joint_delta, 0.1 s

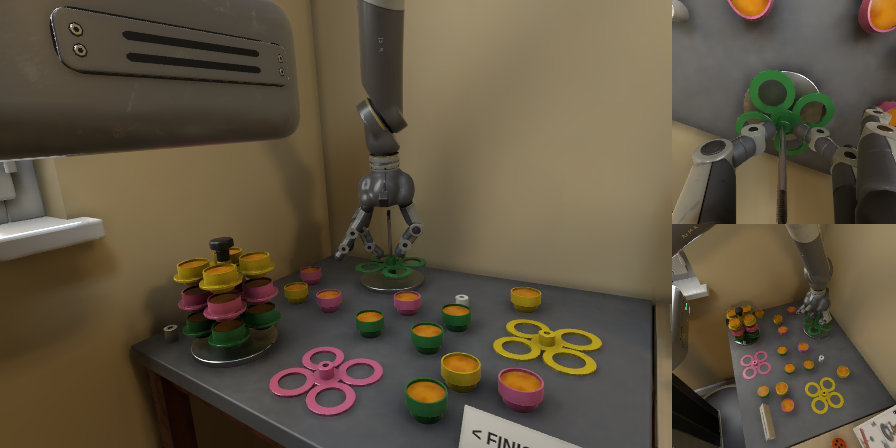R joints 0 60 18 93 -39 28 -85, 653 149 80, 12 6 -99, -42 91 1, 22, tips 0 -23 175, 30 105 172, 0 22 178, -30 95 176. Torso joints 923. Camera -59 -277 324, 76 61 -22, 61 -79 -8

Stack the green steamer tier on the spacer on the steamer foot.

R465452460574530461615529t500482500i500507495m500516500r500517491
